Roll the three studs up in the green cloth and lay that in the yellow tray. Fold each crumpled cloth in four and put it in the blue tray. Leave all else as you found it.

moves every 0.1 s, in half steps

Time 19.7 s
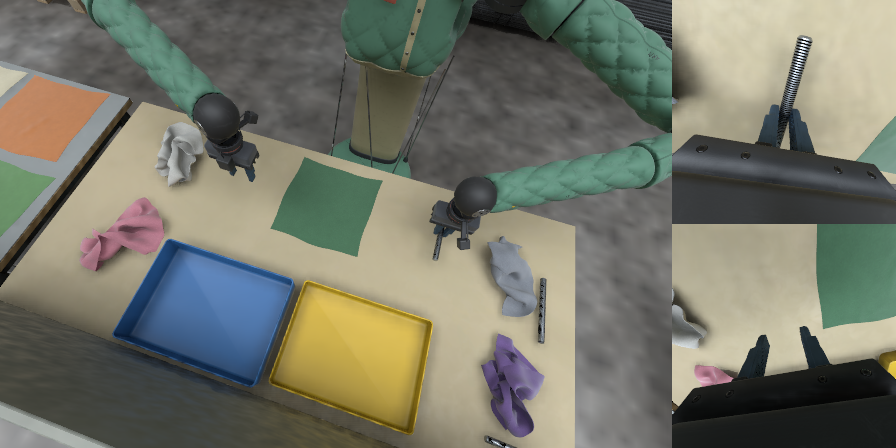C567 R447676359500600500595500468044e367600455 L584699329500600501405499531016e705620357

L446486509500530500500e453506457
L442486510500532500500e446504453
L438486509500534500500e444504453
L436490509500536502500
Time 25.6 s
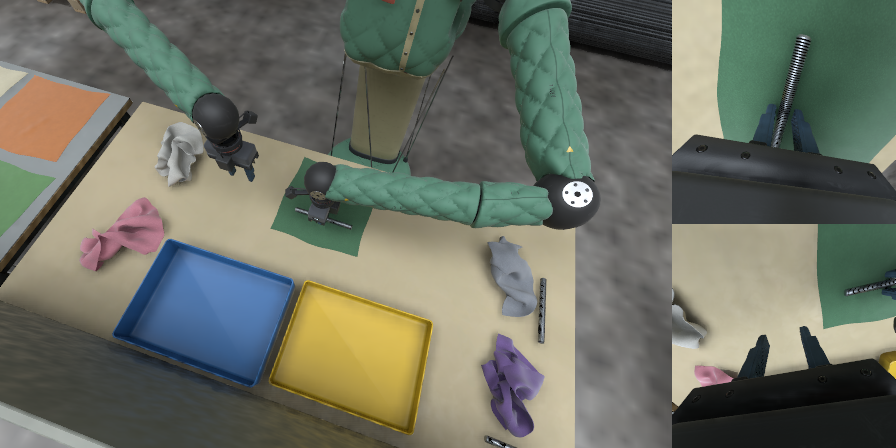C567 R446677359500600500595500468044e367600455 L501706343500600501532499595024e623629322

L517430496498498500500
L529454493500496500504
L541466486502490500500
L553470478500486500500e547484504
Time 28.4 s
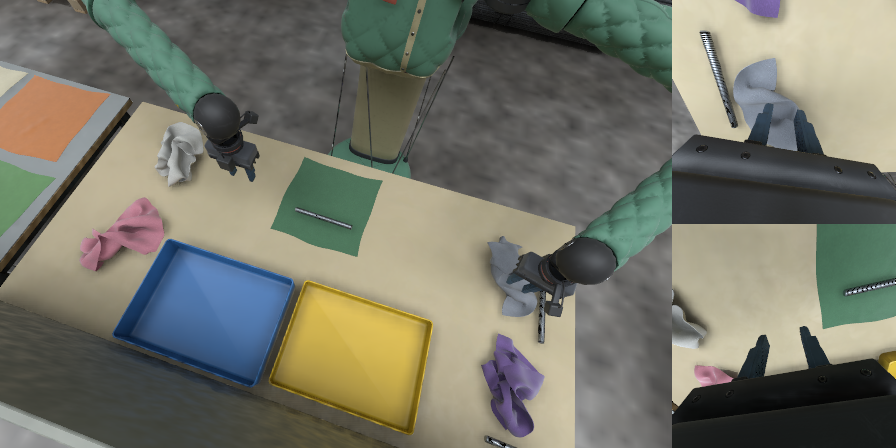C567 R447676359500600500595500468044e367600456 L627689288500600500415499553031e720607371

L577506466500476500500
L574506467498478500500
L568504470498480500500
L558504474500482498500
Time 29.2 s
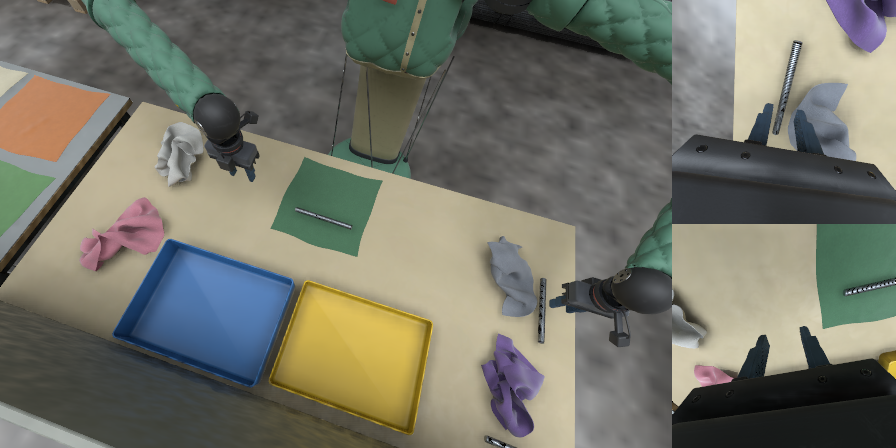C567 R447676359500600500595500468044e367600456 L651692276499600500405499530031e724607377

hold
hold
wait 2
L497496503
L495496505
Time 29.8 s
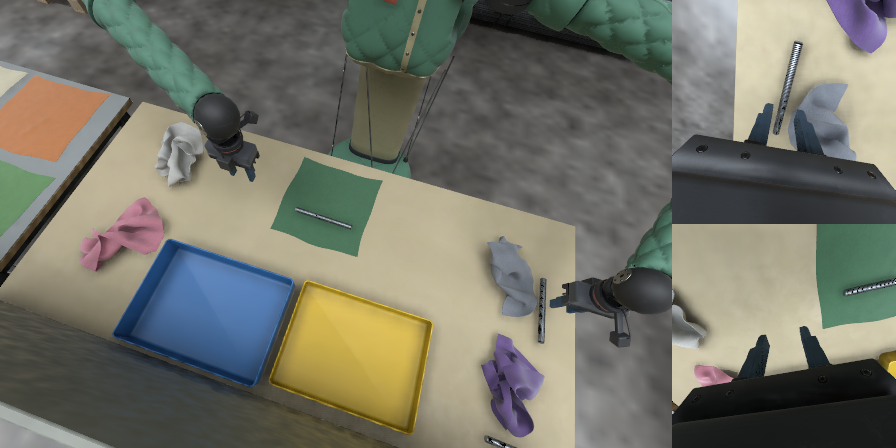C567 R447676359500600500595500468044e367600456 L651692276500600500405500530031e724607376

hold
hold
hold
L500516502e488500482
L500536500500500500497e483508477
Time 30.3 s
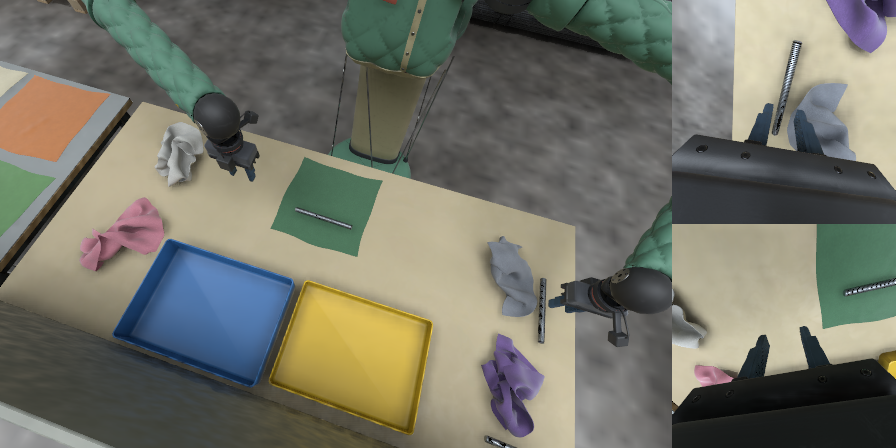C567 R447676359500600500595500468044e367600456 L651694276500600500405500530031e723607376

L498548500
L500556502
L499556504
L500548502
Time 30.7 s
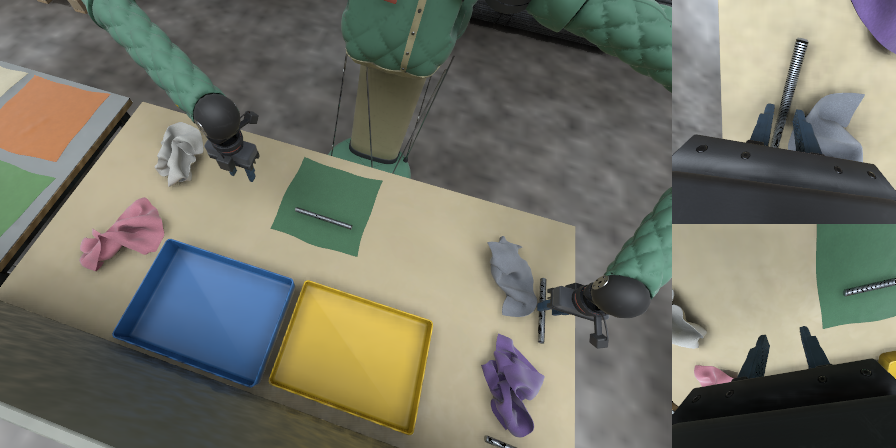C567 R447676359500600500595500468044e367600456 L651706276500600501405499530028e721610374

L500526502
hold
L497496503
hold
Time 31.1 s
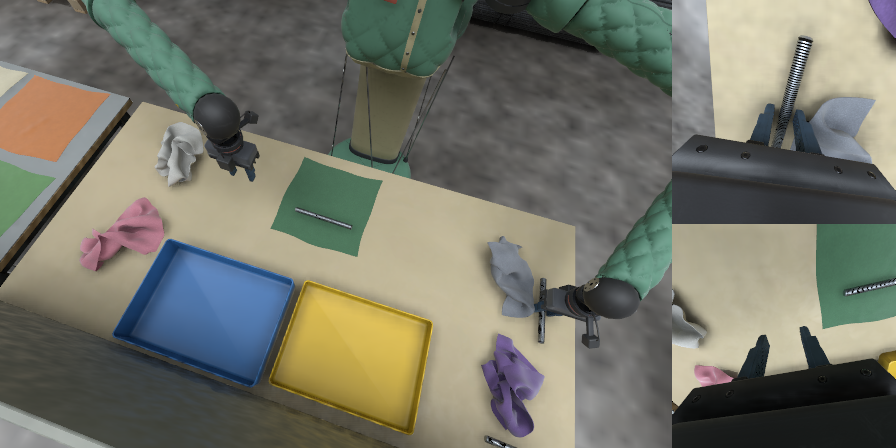C567 R447676359500600500595500468044e367600456 L651710276500600500405499530028e721611373

L500496502500500500472
hold
hold
hold
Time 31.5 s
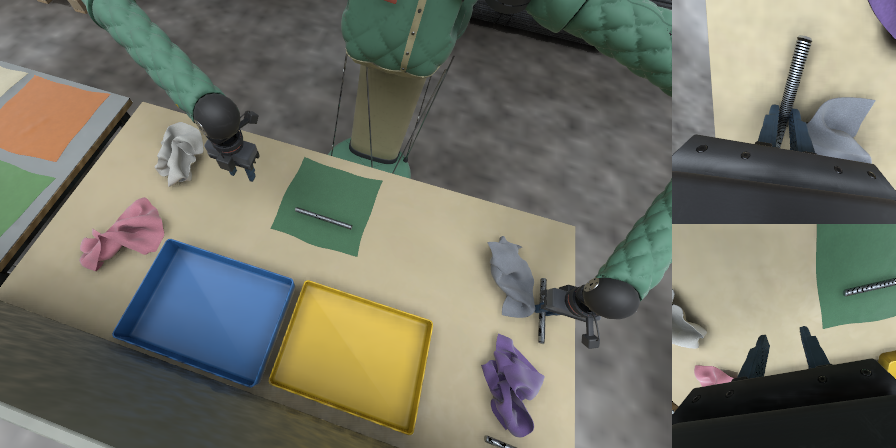C567 R447676359500600500595500468044e367600456 L651710276500600501405499530016e721611373

hold
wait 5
L497476503
L497454503
L500438502
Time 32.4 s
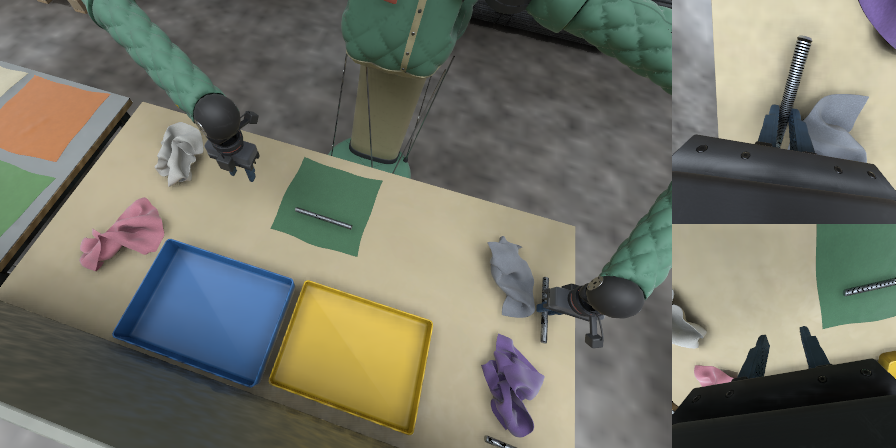C567 R447676359500600500595500468044e367600456 L651706276500600501405499530016e722610374

L500434502
L497436503
L493444504500502500500e494486490
L476454514500508500500
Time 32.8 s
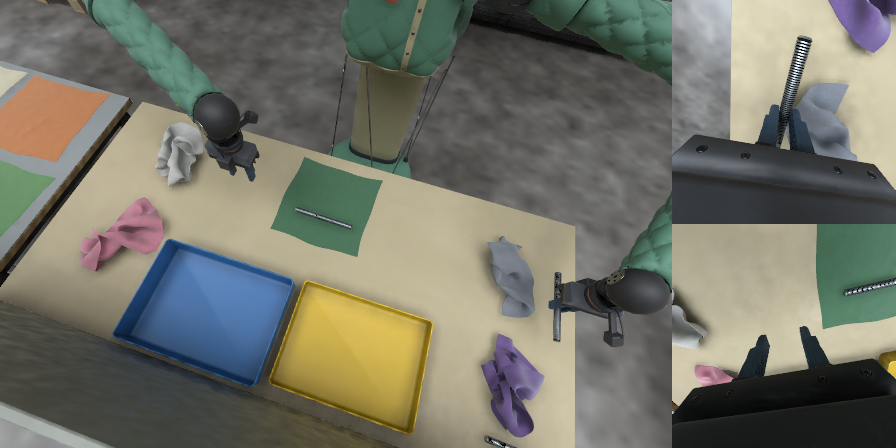C567 R447676359500600500595500468044e367600456 L650693276499600500405499531016e723607376

L454460526500514500500
L431462538500522500500
L414466546500528500500
L409474551500532500500
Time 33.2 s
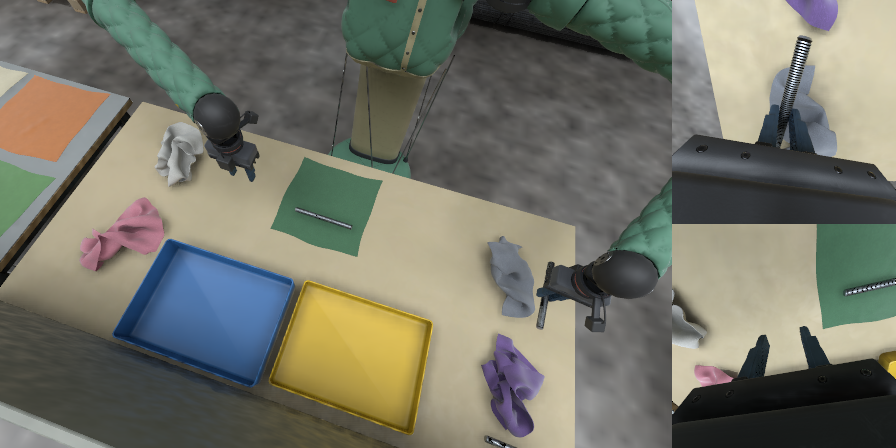C567 R447676359500600500595500468044e367600456 L636686284500600500411500545016e722606374

L414484548500530500500
L418492545500528500500e471504462
L423496542500526500500
L424496541502526500500
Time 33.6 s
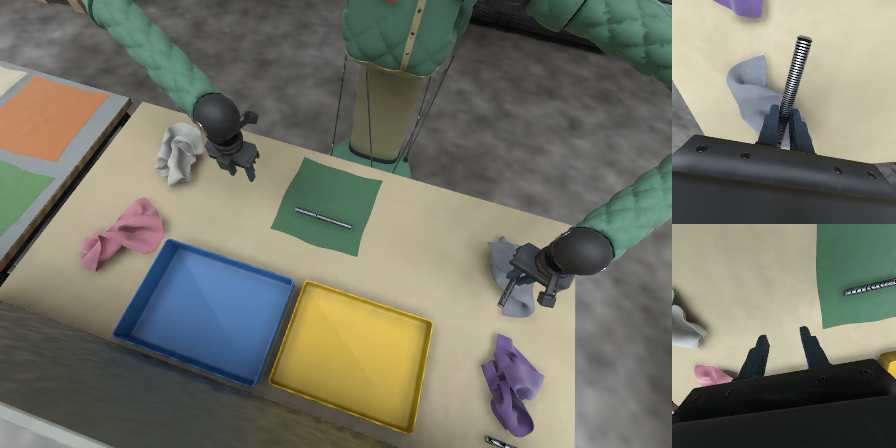C567 R447676359500600500595500468044e367600455 L619684293500600500422500563016e718607369

L421498542502526500500
L424498541500526500500
L424500541500526500500e458508454
L423502542500526500500
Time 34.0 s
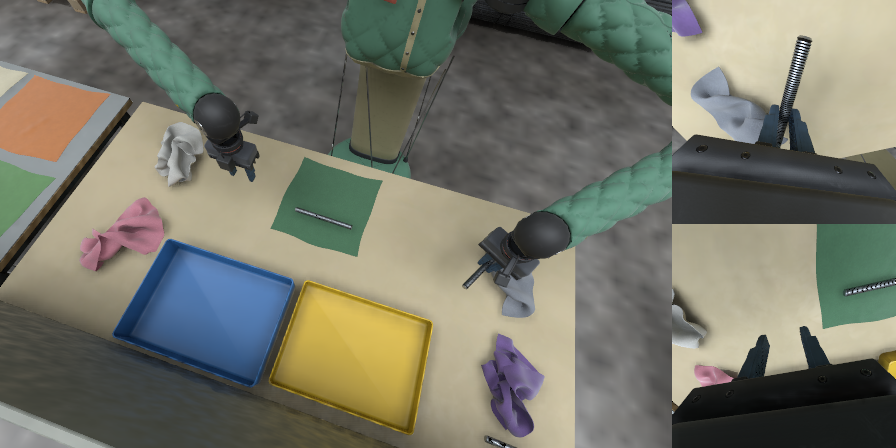C567 R447676359500600500595500468044e367600456 L602685302500600501437500577016e712609362

L421500542500526502500
L423504542500528502500
L424504541500528500500
L424504541500526500500e442514450
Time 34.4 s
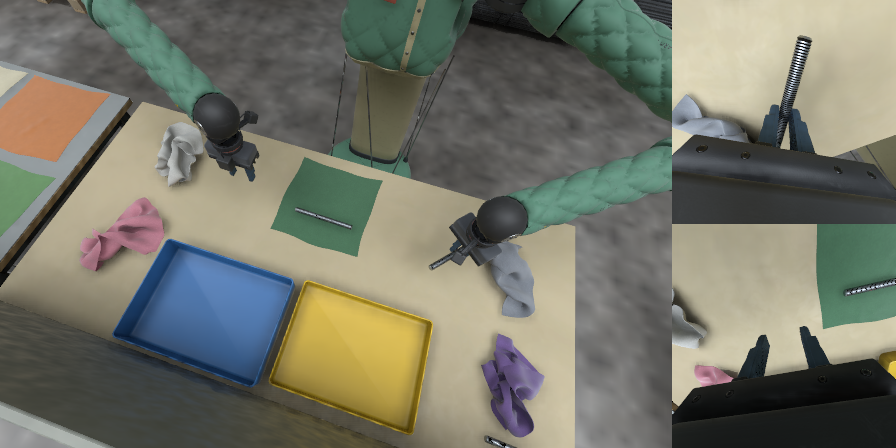C567 R447676359500600500595500468044e367600456 L586687310500600500454500589016e703612353

L421504542500526500500e440512450
L424504541500526500500e436512451
L421504542500526500500e432518452
L422506540500526500500e433520454
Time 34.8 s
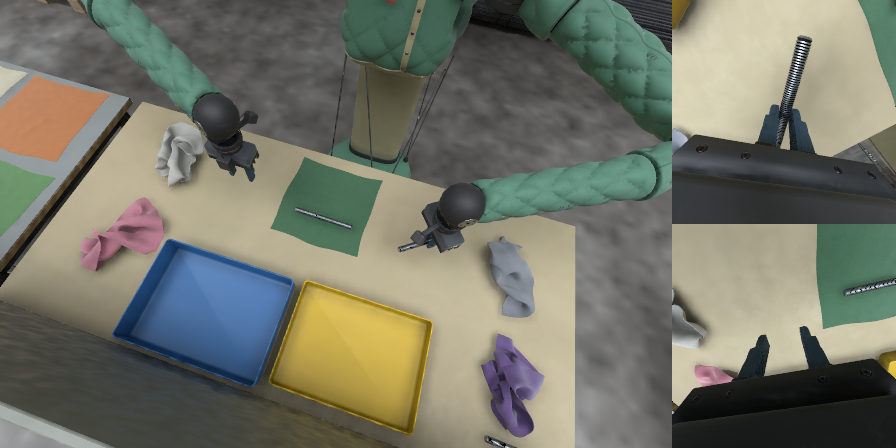C567 R446676359500600500595500468044e367600456 L569689319500600501472500596016e691614344

L424506541500524500500e429520455
L424506539500524502500e428516457
L424508541500524502500e426514459
L422508540500524500500
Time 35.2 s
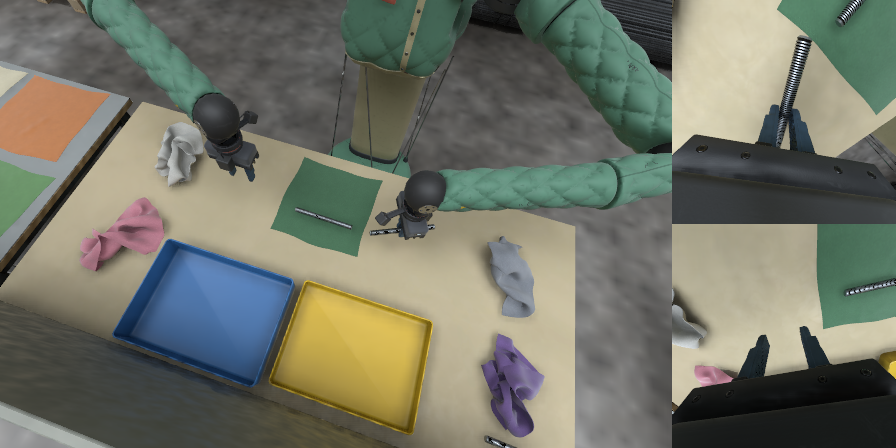C567 R446677360500600500595500468044e367600456 L552691327500600500490500600016e676617335

L420506540500522500500
L415510542500524500500
L408514545500526500500e398520462
L408516547500524502500e395520467
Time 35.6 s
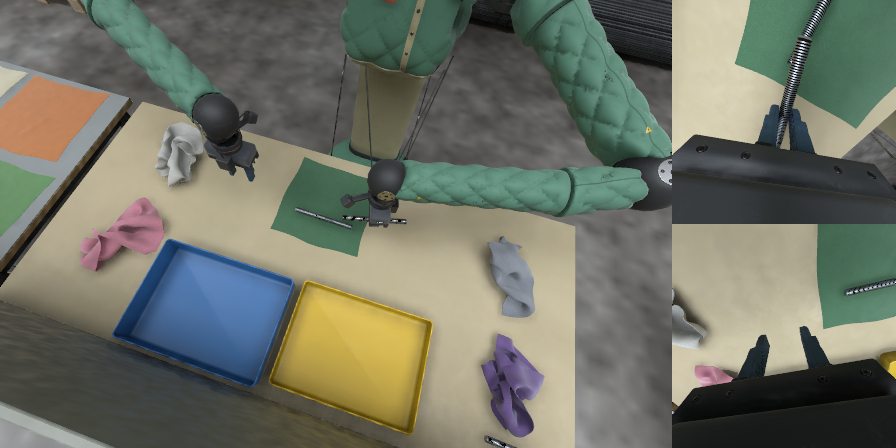C567 R446677360500600500595500468044e367600456 L536694335501600501506499600016e657621327

L408516547500524502500e393524473
L413518544500524500500e396526478
L420518540500520500500e403524484
L431518534500516502500e418520490
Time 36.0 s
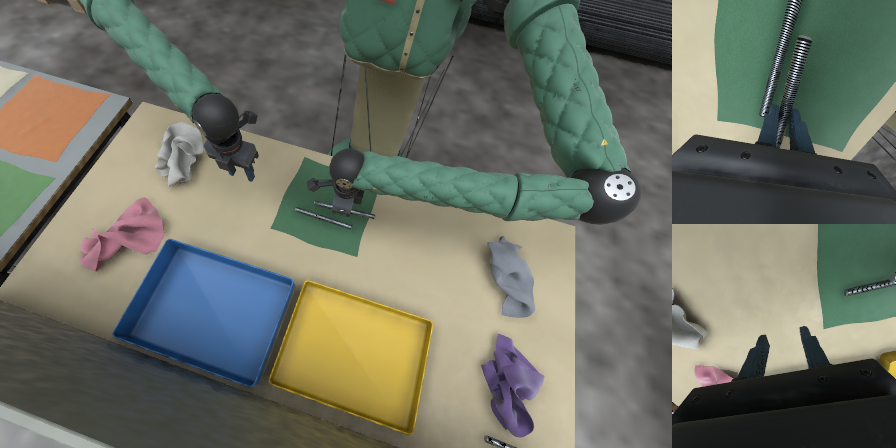C567 R446677360500600500595500468044e367600456 L515698345501600500524499597016e635625323

L443516529500514502500
L462516519500510502500
L478516513
L490514506
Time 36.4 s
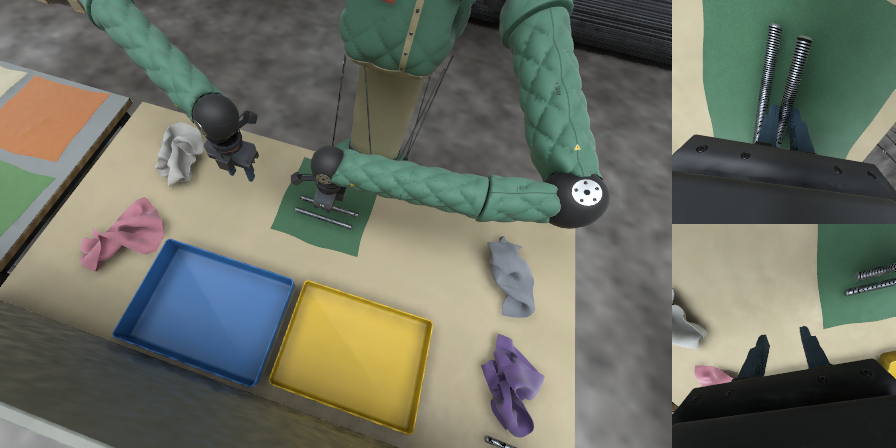C567 R446677360500600500595500468044e367600455 L504703350500600500532500595016e625628322

L495514505
L497516503
L497516503
L498510501
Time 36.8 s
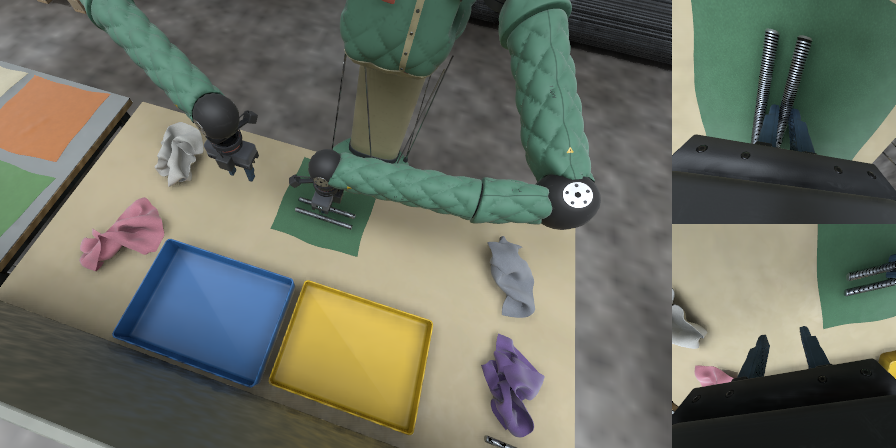C567 R446676360500600500595500468044e367600455 L503707351500600500532500595016e623631322

L500506502
hold
L504498501
hold
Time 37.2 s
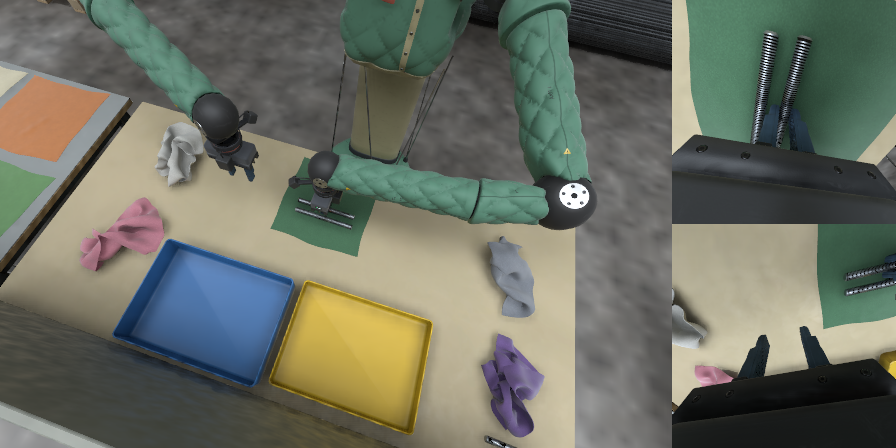C567 R446677360500600500595500468044e367600455 L502709351500600500532500595016e623632322

hold
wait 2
L504496501
hold
L504496501
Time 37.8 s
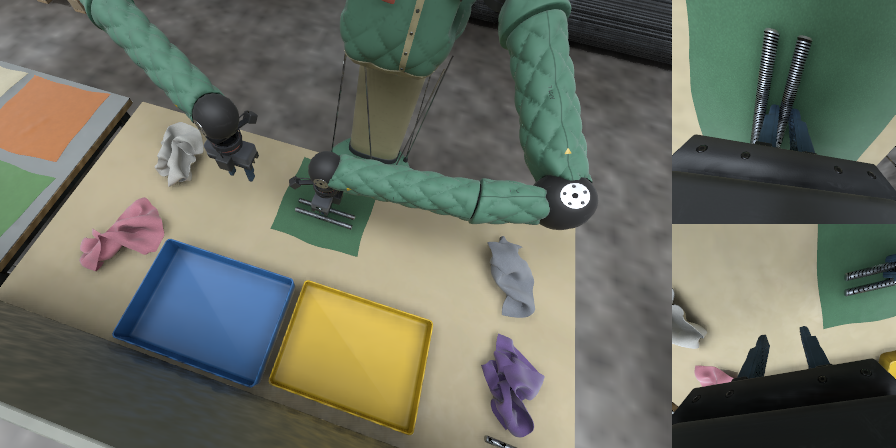C567 R446677360500600500595500468044e367600455 L503709351500600500532500595016e623632323

hold
hold
L502498500500500500510
L502498500500500500506
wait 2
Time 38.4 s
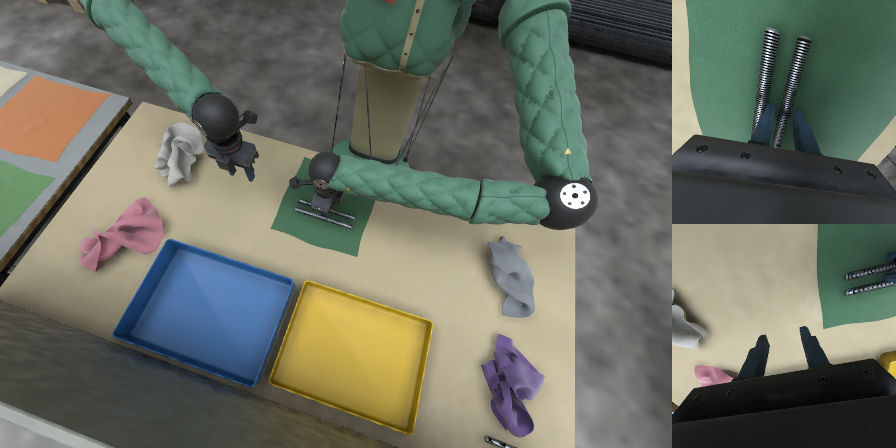C567 R446676360500600500595500468044e367600455 L502709350500600500532500595023e623632323

hold
hold
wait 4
L504482501
L504466501
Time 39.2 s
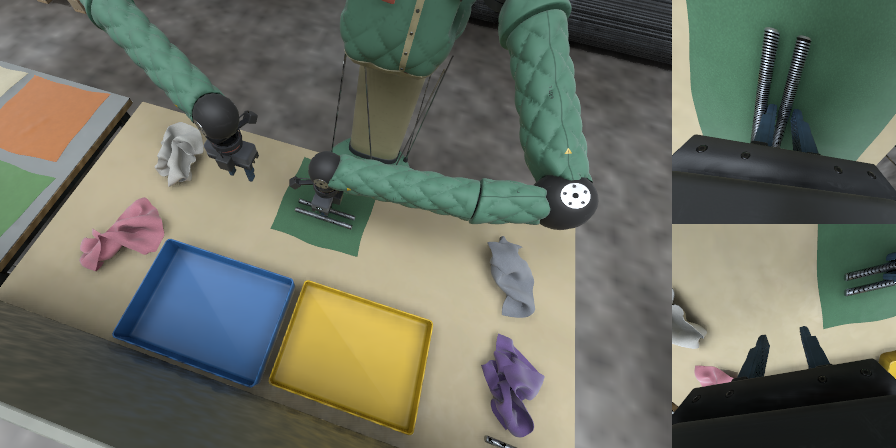C567 R446677360500600500595500468044e367600455 L503708350500600500532500595022e624631322

L504456501
L504454501
L507460498
L511466490
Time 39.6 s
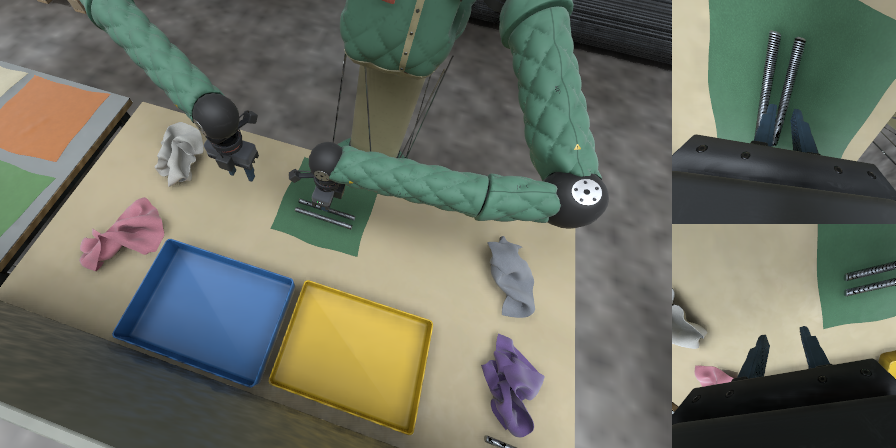C567 R446676360500600500595500468044e367600455 L503699350500600500532500595022e625627322

L519470480e513478497
L528472472500502500503
L537472460498502500500
L543474451
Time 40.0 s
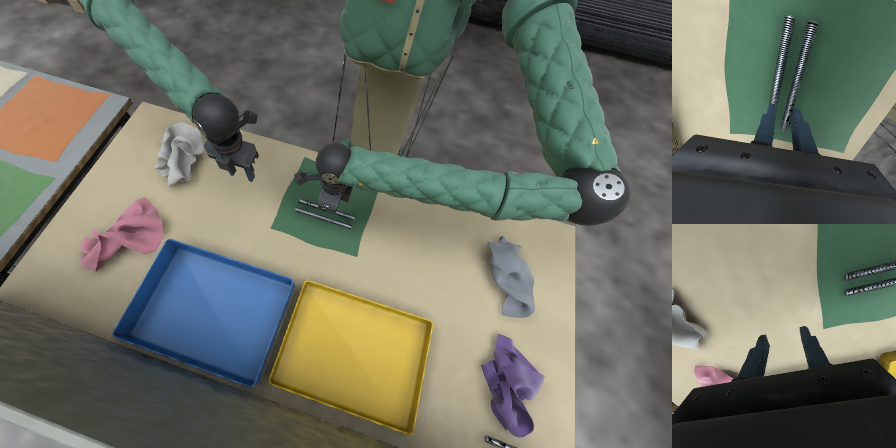C567 R446677360500600500595500468044e367600455 L508694344500600500533500594025e631622321

L553474439498500501500
L558476434498500501500
L561476429496500501500
L563478423e561476511
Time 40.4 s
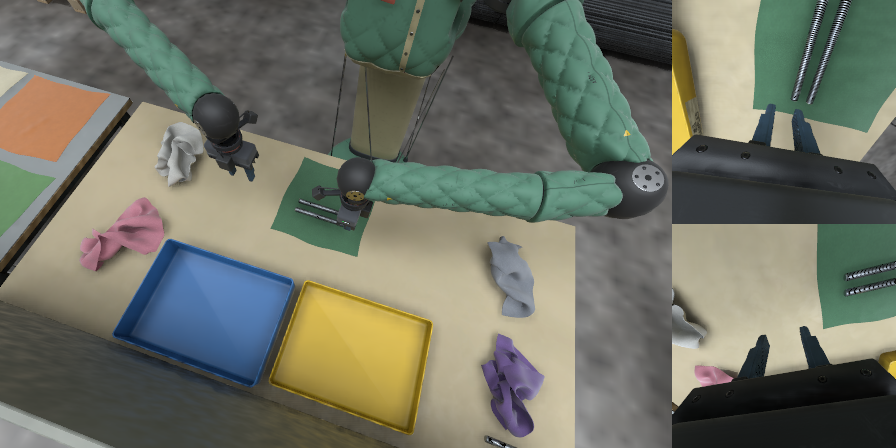C567 R446676360500600500595500468044e367600456 L520689329499600498533502594025e646618323

L566480420496502501500
L569480414496502501503
L571482417496500501500
L571484415
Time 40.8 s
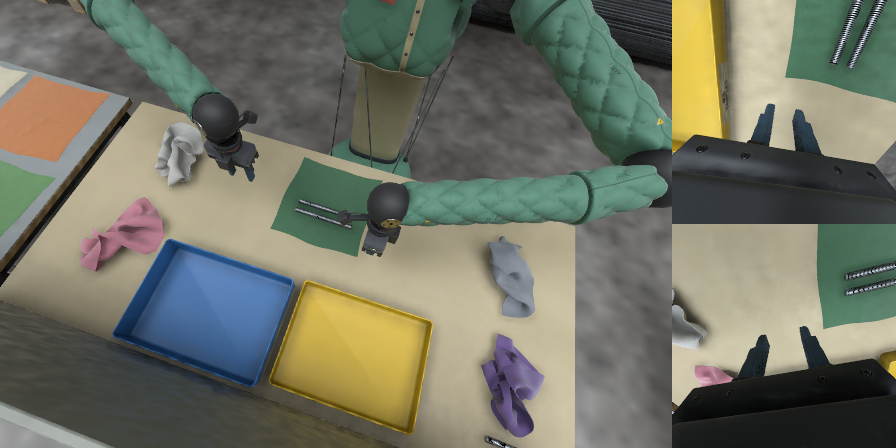C567 R446676360500600500595500468044e367600456 L534685311499600495534505594028e660613327

L568488418498500501500e543490517
L568490420496500501500e539490516
L562492427496500501500e528490511
L559496428
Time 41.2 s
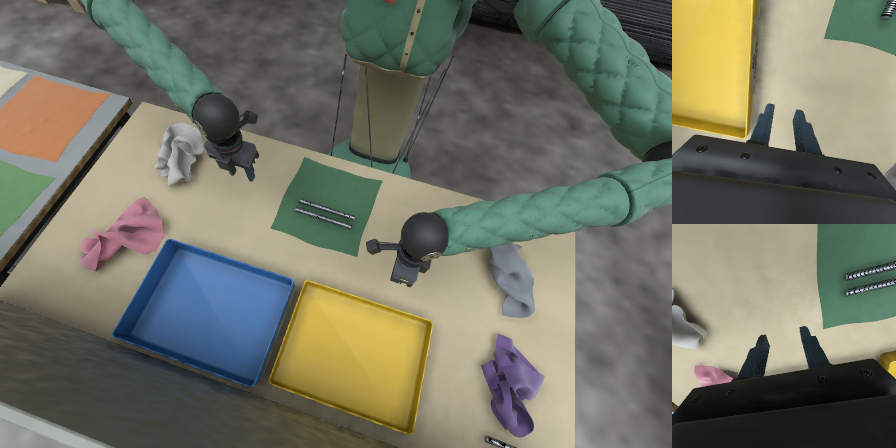C567 R446677360500600500595500468044e367600456 L548683293498600493534507594028e670610331

L555494429498502501500
L557496428496502501500
L557500430
L559502428e505500503
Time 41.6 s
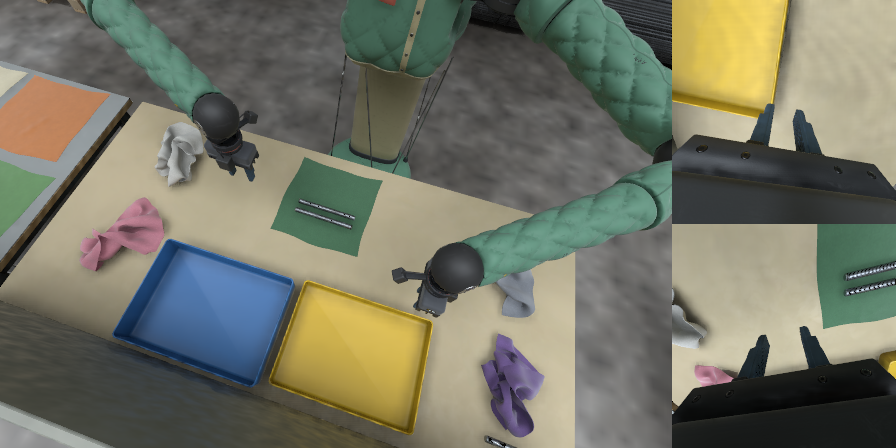C567 R446676359500600500595500468044e367600456 L560683277497600491535509593028e676610334

L561502423498500501500e505498503
L564502419496500501500
L566504420
L563504421496500501500
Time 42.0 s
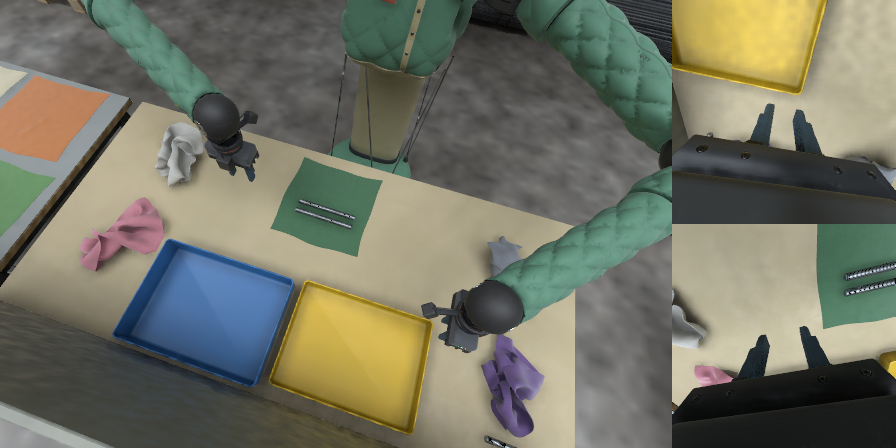C567 R446677359500600500595500468044e367600456 L574685259497599490535510593028e679609336

L564504419
L562504419e482508491
L562502419496500501500e478506488
L559504422e473508485
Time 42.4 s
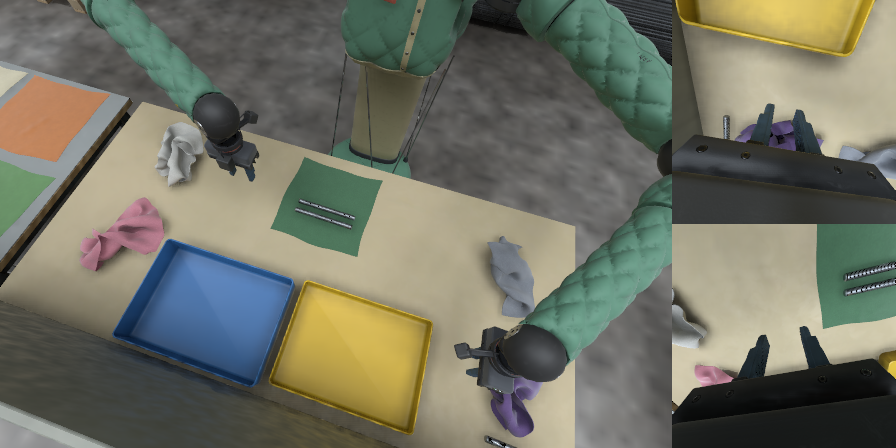C567 R447676359500600500595500468044e367599456 L587686241495599488535512593028e679610336

L561504423496500499500e469510484
L556502425e462510480
L556502425496500501500
L553504429
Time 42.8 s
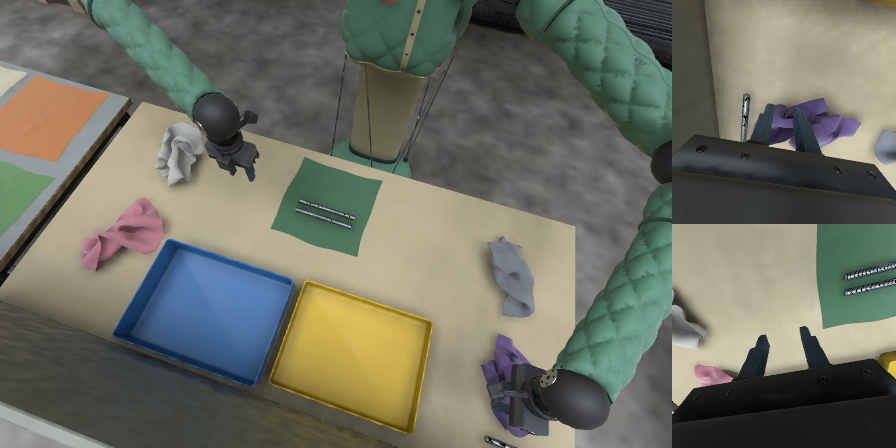C567 R447676359500600500595500468044e367600456 L598688226495599487535513593028e675611334

L552504435
L546504440496500499500
L543504445
L539502450498500500503
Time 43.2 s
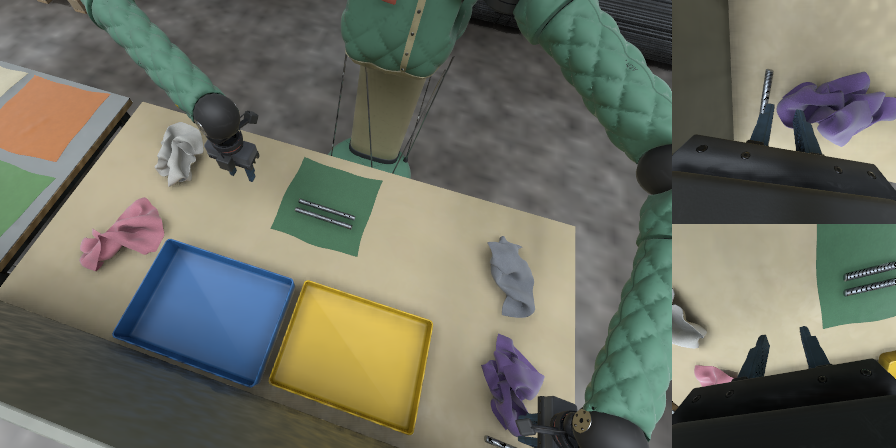C567 R447676359500600500595500468044e367600456 L611690210495599486535515592028e669614331

L534500455e435512473
L529500460496500499500e438508476
L523498467
L520498476498500500500
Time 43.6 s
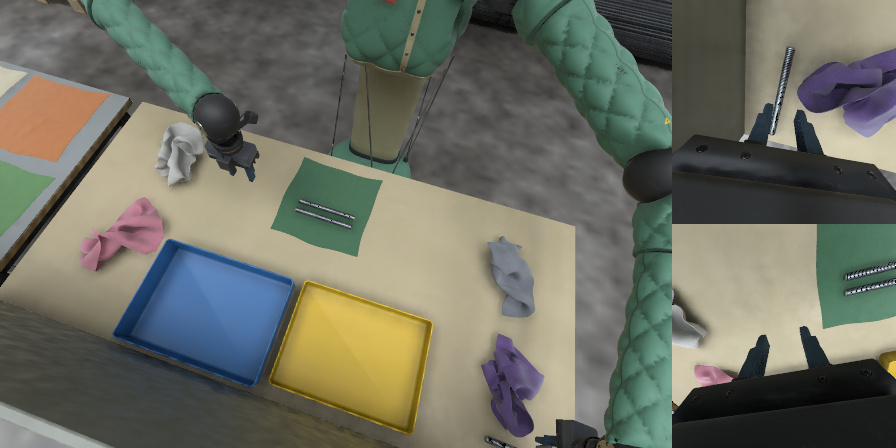C567 R447676359500600500595500468044e367600456 L617691201495599485535516592031e661614328

L511498488
L504496499
hold
hold
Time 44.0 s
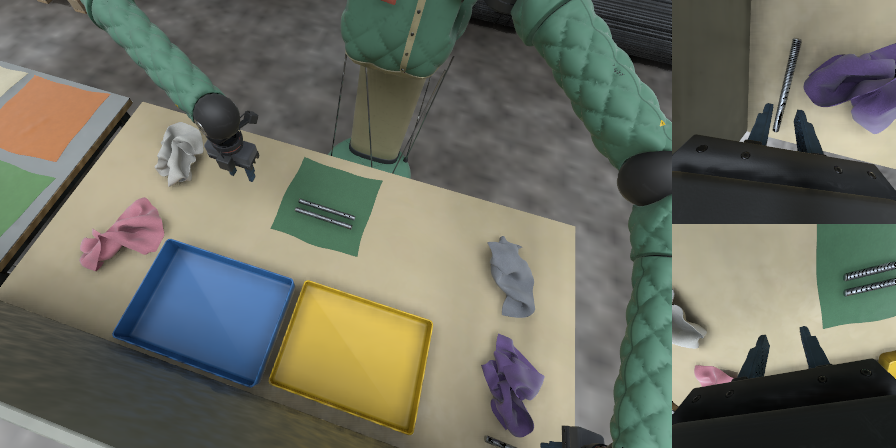C567 R447676359500600500595500468044e367600456 L619691198495599484535516592031e660615327

L498510500502500500500
L495526497504500499497
L493538496505500497500
L493542496505500497500
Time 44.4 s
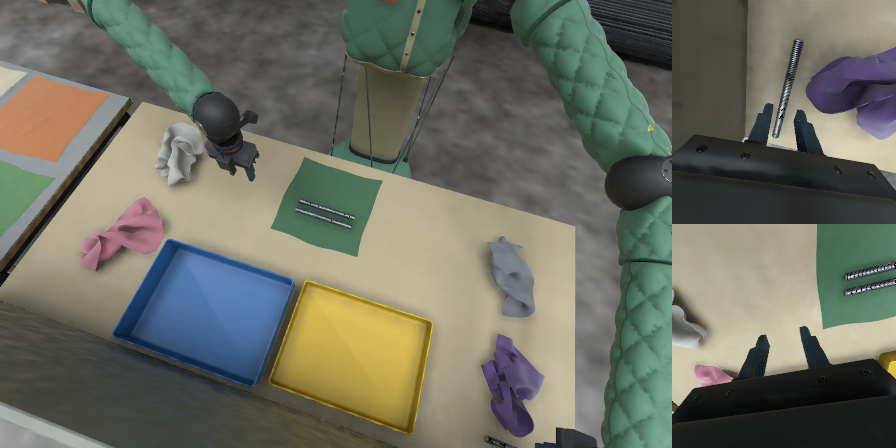C567 R447676360500600500595500468044e367600456 L618695197495599487535514592031e653618326

L496544499
L496542499502498499500
L498538501
L497534503
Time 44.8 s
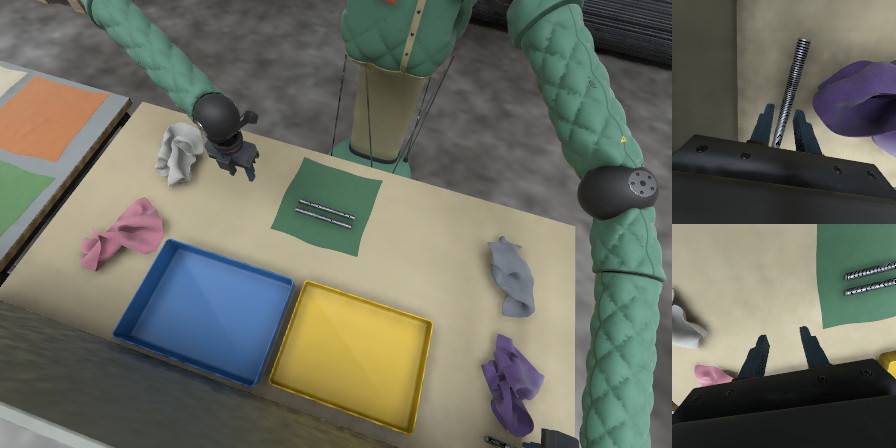C567 R447676359500600500595500468044e367600456 L617706195496599490535511593028e644623324

L501520504
hold
hold
hold
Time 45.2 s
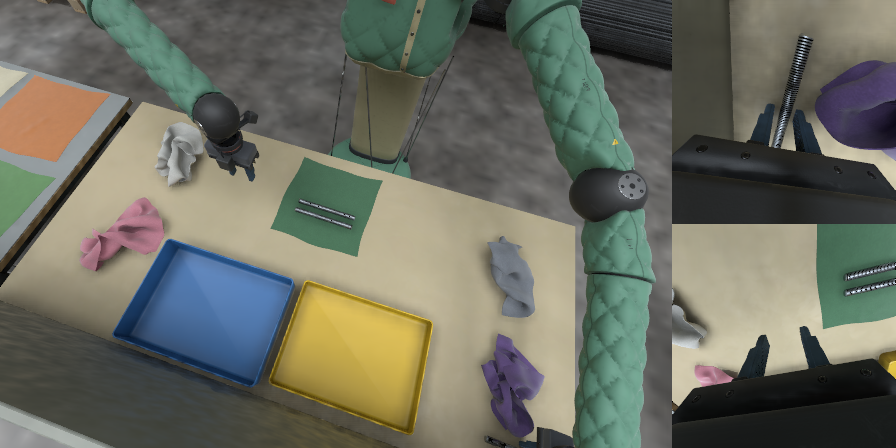C567 R447676360500600500595500468044e367600456 L617709195497599490535511593027e642625324

L499498506498500500473
hold
hold
hold
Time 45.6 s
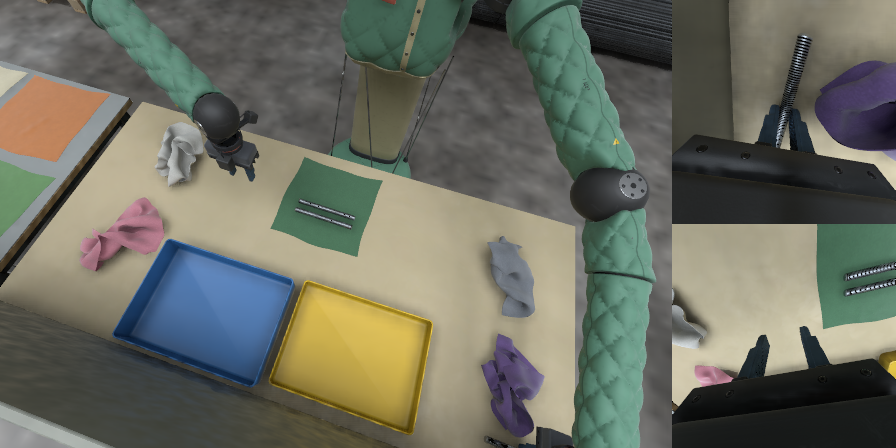C567 R446676359500600500595500468044e367600456 L617709195497599489535511593016e642625324

hold
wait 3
L499478506
L498458508
L502438507e487474493
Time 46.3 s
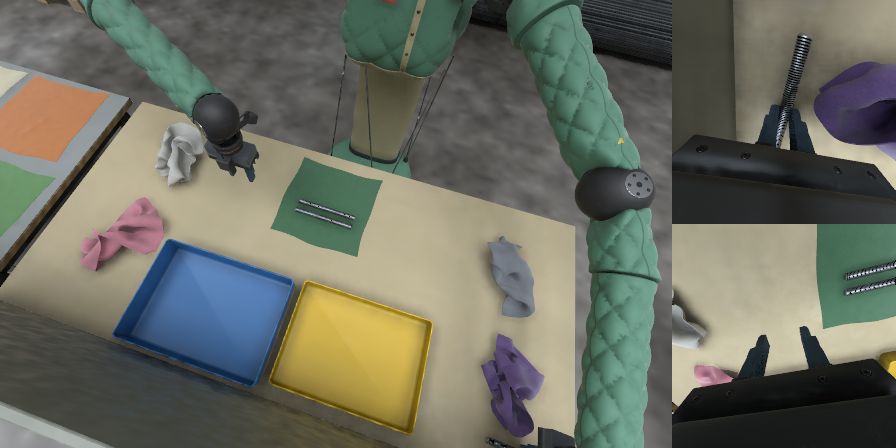C567 R446677359500600500595500468044e367600456 L617706195497599489535511593016e645623324

L504428509
L503428513
L499436518
L486442538502500500500
